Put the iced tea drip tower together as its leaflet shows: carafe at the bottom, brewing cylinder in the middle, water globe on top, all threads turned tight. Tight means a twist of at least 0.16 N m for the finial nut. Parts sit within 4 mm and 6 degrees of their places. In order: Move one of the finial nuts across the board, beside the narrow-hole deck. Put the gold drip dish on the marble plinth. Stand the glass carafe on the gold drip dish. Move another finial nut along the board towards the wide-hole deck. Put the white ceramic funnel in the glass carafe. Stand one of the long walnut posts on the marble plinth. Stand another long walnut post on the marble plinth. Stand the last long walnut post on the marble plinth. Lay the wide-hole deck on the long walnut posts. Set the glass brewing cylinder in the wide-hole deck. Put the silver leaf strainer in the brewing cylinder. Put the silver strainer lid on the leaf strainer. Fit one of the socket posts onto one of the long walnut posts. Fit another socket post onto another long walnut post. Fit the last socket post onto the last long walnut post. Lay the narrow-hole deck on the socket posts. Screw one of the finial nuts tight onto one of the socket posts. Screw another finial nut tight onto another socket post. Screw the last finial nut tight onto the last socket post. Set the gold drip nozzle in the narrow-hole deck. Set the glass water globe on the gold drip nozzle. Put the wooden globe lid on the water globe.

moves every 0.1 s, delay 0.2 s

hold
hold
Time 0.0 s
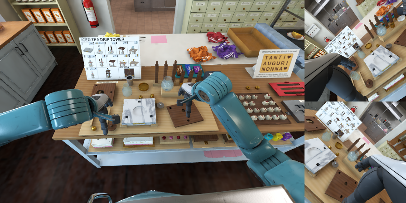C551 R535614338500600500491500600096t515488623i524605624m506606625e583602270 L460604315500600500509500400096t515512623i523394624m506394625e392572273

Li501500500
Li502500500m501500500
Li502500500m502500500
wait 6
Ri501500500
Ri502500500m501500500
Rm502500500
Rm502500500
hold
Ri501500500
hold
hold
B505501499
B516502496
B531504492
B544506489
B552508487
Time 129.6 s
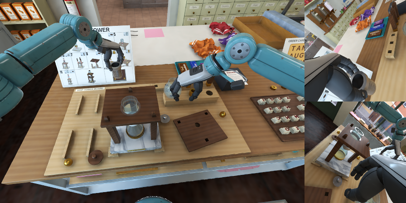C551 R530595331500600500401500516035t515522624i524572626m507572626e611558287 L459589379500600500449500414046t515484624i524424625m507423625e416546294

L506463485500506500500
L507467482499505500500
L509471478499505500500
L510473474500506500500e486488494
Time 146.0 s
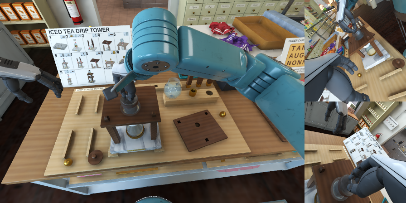C551 R483574315500600501441499581007t515535624i524557625m506556625e565553308 L416580319500600500406500465067t515494624i524413625m506413625e370546248

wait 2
Rt500513496i498494498m500494497
Rt500506498i499497499m500497499
Rt500499500i500501500m500501500
Rt500499500m500501500
Rt500499500i500502500m500502500
Rt500498500i500502500m500502500
Rt500496500i500505500m500505500
Rt500492500i500509500m500511500
Rt500495500i500507500m500508500
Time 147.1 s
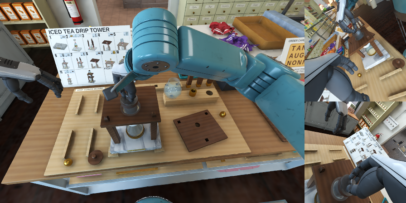C551 R483574315500600500441499581017t515530624i524562625m506561625e565553308 L416580319500600500406500465067t515494624i524413625m506413625e370546248

hold
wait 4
R501499500
R501494500
R500488500
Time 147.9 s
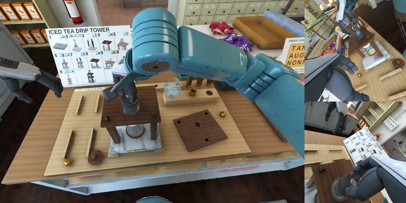C551 R483574315500600500441499581027t515526624i524568625m506568625e565553308 L416580319500600500406500465067t515494624i524413625m506413625e370546248

R501481502
R504476505500501500500t500498500i500502500m500502500
R510479510500502500500t500494500i500506500m500506500
R515485516500503499500
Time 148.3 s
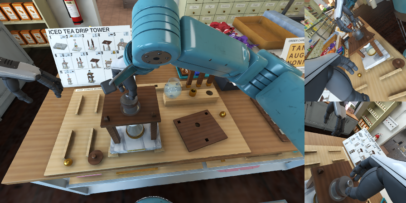C551 R484568316500600500441499581027t515526624i524568625m506568625e564549309 L416580319500600500406500465067t515494624i524413625m506413625e370546248

R521493522500504499500
R525499526500505500500
R530505532500506500500
R535510537500507500500
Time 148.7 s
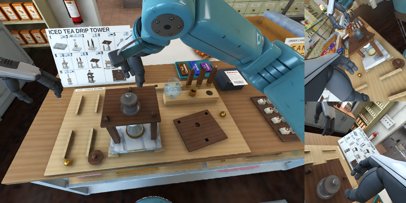C551 R492563325500600500447500584038t515520624i524574625m506574625e571547309 L416580319500600500406500465067t515494624i524413625m506413625e370546248

R538514540500508500500
R540516542500509500500
R541516543500509500500
R541517543500509500500
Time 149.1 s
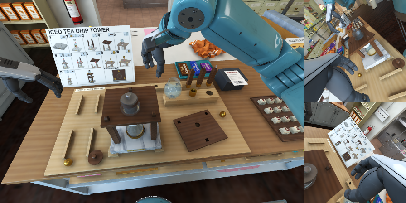C551 R506567339500600500455500589038t515520624i524574625m506574625e584551305 L416580319500600500406500465067t515494624i524413625m506413625e369546248

R540517543500510500500e519503492
R540517543501510500500
R540517542501510500500
R540518542500509500500
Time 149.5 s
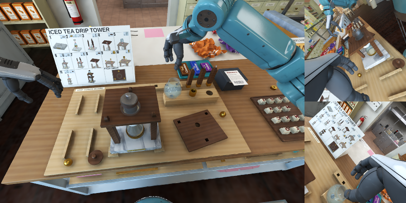C551 R526575360500600499470501595038t515520624i524574625m506574625e592553301 L416579319500600500406500465067t515494624i524413625m506413625e370546248

R538519540500508499500
R535521537501508499500
R530522532501507500500
R525522526501506500500
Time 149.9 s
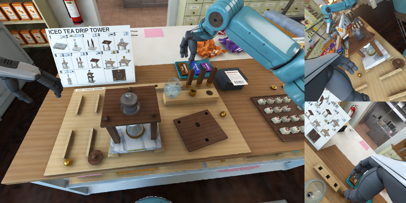C551 R541582375500600499481501598038t515520624i524574625m506574625e593554301 L416579319500600500406500465067t515494624i524413625m506413625e369546248

R519524520501504500500
R513526515501503500500
R507529509501502500500
R503533504500502500500
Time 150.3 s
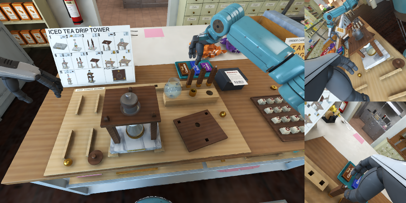C551 R551592386500600499488501599038t515520624i524574625m506574625e591557301 L416579319500600500406500465067t515494624i524413625m506413625e369546248

R501529501e498509498
R500521500
R500511500
hold
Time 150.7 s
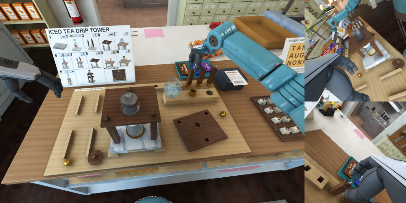C551 R552605388500600499490501600038t515520624i524574625m506574625e590561300 L416579319500600500406500465067t515494624i524413625m506413625e369546248

hold
hold
R500504500
R500509501
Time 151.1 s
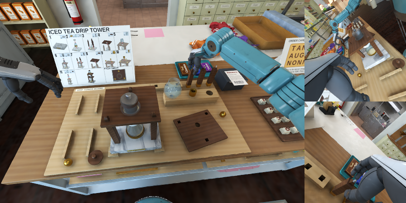C551 R552607388500600499490501600038t515520624i524574625m506574625e590562300 L416579319500600500406500465067t515494624i524413625m506413625e370546248

R500512500
R500513500
R500512500
R500510500t500504500i500497500m500498500
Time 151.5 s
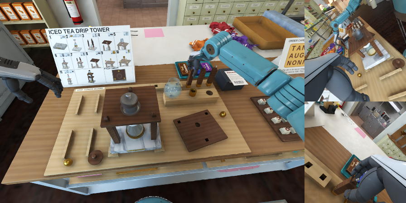C551 R552611388500600499490501600038t515520624i524574625m506574625e589564299 L416579319500600500406500465067t515494624i524413625m506413625e370546248

R500506500t500509500i500491500m500492500
R500503500t500512500i500488500m500488500
Rt500511500i500488500m500488500
Rt500503499i499498499m500499499
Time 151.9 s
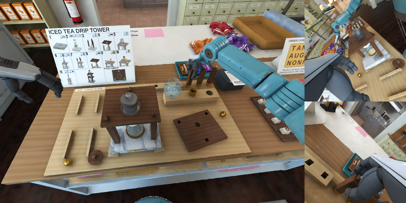C551 R552614388500600499490501600023t515528624i524566626m506567625e588565299 L416579319500600500406500465067t515494624i524413625m506413625e370546248

R500500500500501500500t501511496i498495498m500497498
Rt503521492i498491496m500493496
R500500500t503524491i498488496m500490496
Ri498487496m499488496
